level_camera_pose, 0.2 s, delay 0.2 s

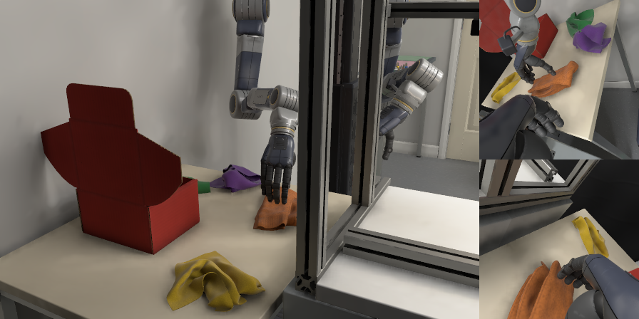R 100 487 1106, 0 100 -2, -23 -2 -97, 80, tips 15 -1 124, 21 94 125, 4 94 125, -13 95 122, -27 96 107. L 342 432 1195, 0 100 0, 97 0 25, 50, tips 15 -15 124, 21 -79 126, 4 -80 126, -12 -80 122, -27 -82 110. Base. Camera 549, -1 34 94, 100 3 0
R525622527500600498477498403080t500500500i500500500m500500500r500500500l500500500 L585608549500600500597500525050t500500500i500500500m500500500r500500500l500500500 B500500500

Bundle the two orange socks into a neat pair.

R524628527500600498477498403080l500500501
